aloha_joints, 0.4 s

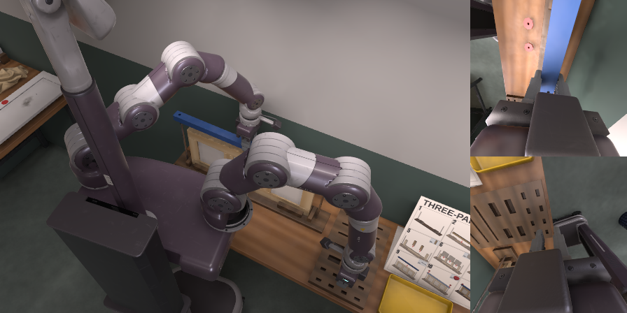R joints 84 38 50 80 0 12 16, 100 -538 152, 0 0 -100, -99 17 0, 21. L joints -43 64 -18 95 -1 39 124, 408 -134 278, -1 2 -100, 99 -17 -1, 30. Torso joints 893. Base. Camera -400 -393 1276, 58 22 -78, 34 -94 -2
[-0.749, 1.112, -0.307, 1.666, -0.015, 0.689, 2.160, 0.32, 1.460, 0.660, 0.871, 1.396, 0.005, 0.211, 0.277, 0.22, 0.893, 0.000, 0.000, 0.000]

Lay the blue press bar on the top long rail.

[-0.749, 1.135, -0.296, 1.656, -0.016, 0.665, 2.160, 0.21, 1.460, 0.660, 0.871, 1.396, 0.005, 0.211, 0.276, 0.22, 0.893, 0.000, 0.000, 0.000]
